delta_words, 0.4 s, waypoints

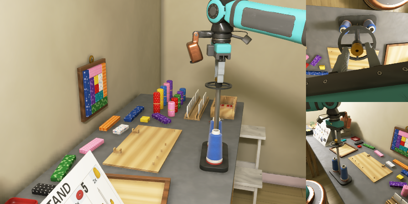R 228 263 1085, 0 100 1, -1 1 -100, 37. Base. Camera 572, 0 31 95, 100 0 0

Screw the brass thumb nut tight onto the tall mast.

R right 0 tipaway 0 B500500500
